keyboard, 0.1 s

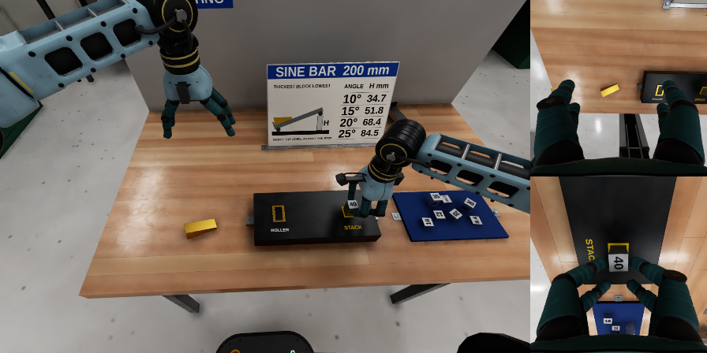R 243 536 312, 0 100 1, -5 -1 100, 29, tips 18 -23 131, 19 22 131, -19 20 130, -19 -20 130. L -140 351 398, 0 100 0, 100 0 5, 112, tips 19 66 131, 19 -66 131, -19 -66 131, -19 66 131. Base. Camera 1515, 0 80 60, 100 0 0

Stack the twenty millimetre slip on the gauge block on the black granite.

R> d6 r11 s1
